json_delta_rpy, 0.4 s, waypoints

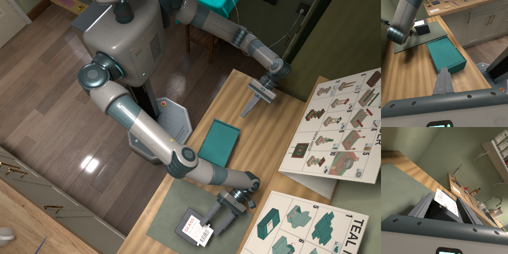R 705 -455 1007, -20 -96 -22, -82 3 58, 78. L 593 64 1057, -16 -72 -67, -98 21 0, 0. Base. Camera 619 -446 2053, -20 30 -93, 85 52 -1

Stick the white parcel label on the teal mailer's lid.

{"right": {"position": {"x": -1.1, "y": -4.9, "z": -1.6}, "rotation": {"roll": 0.1, "pitch": -0.2, "yaw": 0.2}}, "left": {"position": {"x": 0.0, "y": 0.2, "z": -0.1}}, "base": {"forward": 0.1, "left": 0.0, "turn_left": 0.0}}
